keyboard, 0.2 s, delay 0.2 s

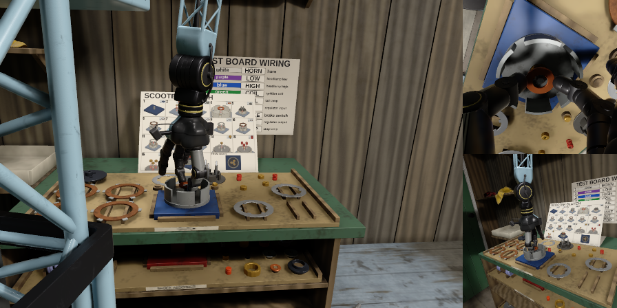R -102 319 834, -5 100 6, -54 -8 84, 34, tips 0 -29 176, 30 94 176, 0 28 178, -30 107 171. Camera 405, 1 28 96, 100 -4 0

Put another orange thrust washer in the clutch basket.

> d1 f3 x15
